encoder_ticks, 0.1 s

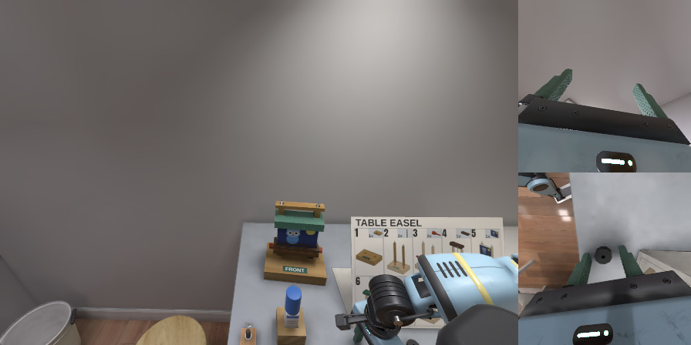R joints 79 81 -112 125 -121 57 -27, 258 -388 18, 1 1 -100, 99 -16 0, 51. L joints 105 31 -19 85 53 -78 50, 579 284 777, 93 -37 -3, 26 70 -66, 110. Torso joints 502. Base. Camera 118 -37 656, 81 -36 -46, -41 -91 0
2949,2971,776,3466,666,2697,1742,51,3244,2401,1836,3015,2655,1166,2619,110,502,0,0,2048

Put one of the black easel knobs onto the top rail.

2946,2969,775,3464,664,2695,1742,51,3244,2401,1836,3015,2655,1166,2619,110,502,0,0,2048
